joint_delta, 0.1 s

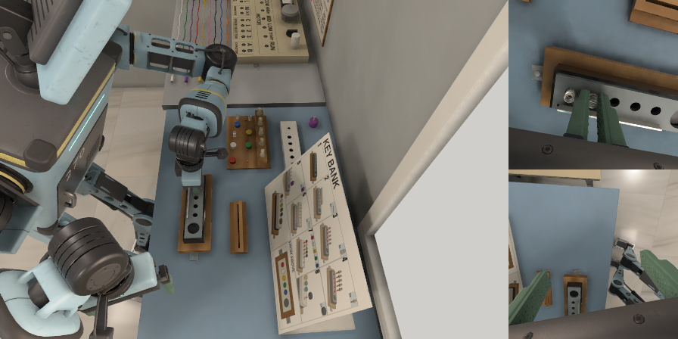R joints 138 68 -85 119 -70 108 -66, 394 -331 305, 0 -1 -100, -87 -50 0, 110. L joints 99 22 -86 118 75 -95 109, 367 40 67, -1 0 -100, 24 -97 0, 11. Torso joints 416. Base. Camera 609 -436 920, -9 55 -83, 98 19 2

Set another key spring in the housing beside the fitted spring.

L499500499500498501500489 B500500500
